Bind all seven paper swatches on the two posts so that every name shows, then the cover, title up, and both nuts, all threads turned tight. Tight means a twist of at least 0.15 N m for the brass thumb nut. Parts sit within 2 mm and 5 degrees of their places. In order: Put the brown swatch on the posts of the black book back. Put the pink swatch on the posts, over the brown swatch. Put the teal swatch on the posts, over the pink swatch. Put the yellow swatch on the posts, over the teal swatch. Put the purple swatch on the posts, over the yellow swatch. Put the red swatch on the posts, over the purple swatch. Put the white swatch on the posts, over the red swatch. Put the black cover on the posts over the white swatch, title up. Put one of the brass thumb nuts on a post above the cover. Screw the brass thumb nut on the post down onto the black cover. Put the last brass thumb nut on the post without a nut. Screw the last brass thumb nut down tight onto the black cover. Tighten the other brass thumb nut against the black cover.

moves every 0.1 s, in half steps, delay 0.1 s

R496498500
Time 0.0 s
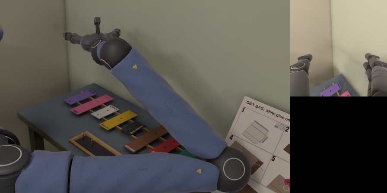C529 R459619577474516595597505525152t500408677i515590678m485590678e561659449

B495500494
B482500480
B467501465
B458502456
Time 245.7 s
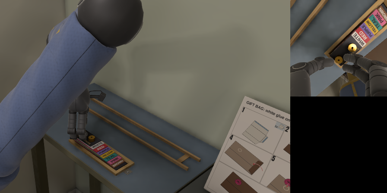C529 R455685522500600500498500400021t500478659i515521660m485521660e487552425

Rm500495500
Rt500498500i500500501m500495500
Ri500501500m500495500
Rm500495500
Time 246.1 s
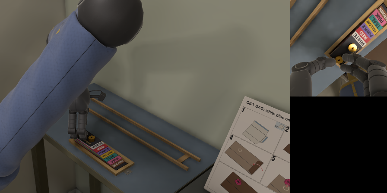C529 R455685522500600500497500400014t500479659i515519660m485514660e487551425

Rm500495500
Rm500495500
Rt500501500m500500499
Rt500505498i500496498m500498498
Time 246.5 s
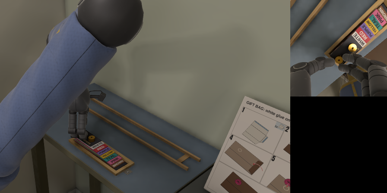C529 R455685522500600500497500400013t500479659i515519660m485509660e487552425

Rt500504500i500497500m500497500
Rt500506500i500495500m500497501
Rt500503499i500498499m500499500
Rt500506496i500495497m500498497
Rt500508494i500492495m500496496
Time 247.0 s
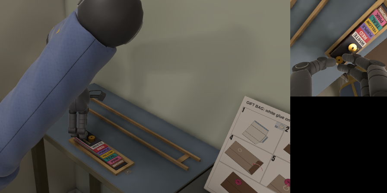C529 R455685522500600500497500400008t500482658i515518660m485507659e487551425

Rt500508495i500492496
R497498501501508498500t500509496i500490496m500496499
R497498501501524498500
R497498501500536500500t500508496i500491496
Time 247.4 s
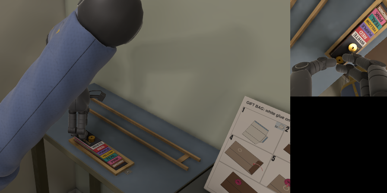C529 R455685522500600500490500401005t500483658i515519660m485502656e487552425

R497500501500540500500t500506497i500491496m500501501
R497500501500540500500t500507496m500500501e506506500
R497500501500538500500t500508496i500490496m500499500
R496500501500540500500t500509495i500489495
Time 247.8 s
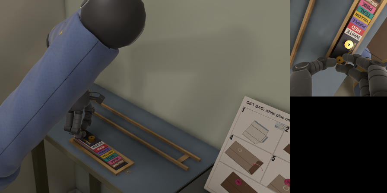C529 R455685522500600500462500408005t500483658i515519660m485502657e488553426

R496500501502540501500
R497500501502540501500e507504498
R497500501500540500500
R496500501500542500500
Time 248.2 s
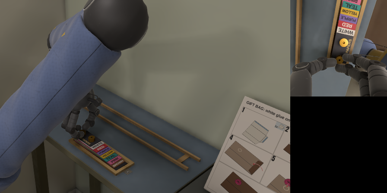C529 R455685523500600500437500422004t500484658i515519660m485501657e489553426

R496500501500540500500
R497500501500540500500
R497500501500542500500
R496500501500540500500e505506498
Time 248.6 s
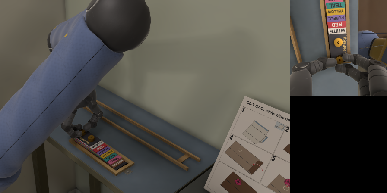C529 R456685523500600500417500444004t500484658i515519660m485501657e491555426

R496500501501540498500
R496500501501540498500
R496500501502542501500
R497500503502536501500
